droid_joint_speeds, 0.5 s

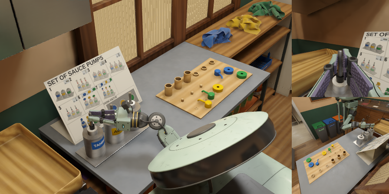R joints 81 55 -57 109 -65 48 -41, 777 -115 197, 70 71 6, 71 -71 0, 10. Torso joints 611. Base. Camera -123 386 1042, 61 -52 -60, -67 -75 -3

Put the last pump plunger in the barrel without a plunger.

[0.02, -0.04, -0.02, 0.00, -0.01, 0.01, -0.04, 1.00, 0.000, 0.000, 0.000, 0.000]
